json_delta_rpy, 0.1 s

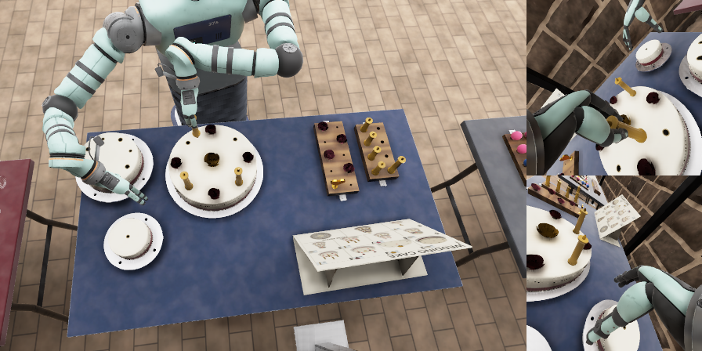R 550 -364 194, -7 11 -99, 81 59 1, 81, tips 13 -10 103, 18 89 104, 3 90 105. L 405 -132 229, 0 1 -100, -98 20 0, 12, tips 13 -25 104, 17 -49 105, 4 -51 105. Base. Camera 991 -173 1117, -35 19 -92, 37 93 5

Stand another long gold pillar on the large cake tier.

{"left": {"position": {"x": -3.9, "y": -9.1, "z": -6.3}, "rotation": {"roll": -0.1, "pitch": 0.0, "yaw": -0.7}, "grip": 0.00}}
